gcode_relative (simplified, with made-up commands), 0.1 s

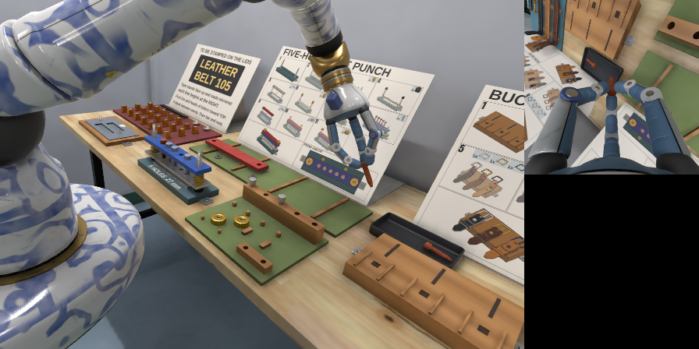R 599 -179 149, -1 -58 -82, 14 81 -57, 11, tips 0 -13 146, 12 6 146, -12 7 146. Base. Camera 29 -448 386, 66 61 -44, 72 -69 10

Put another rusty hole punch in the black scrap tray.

G91 G1 X10.3 Y-18.1 Z-15.9 A-2.2 B0.9 C1.1 S0.0
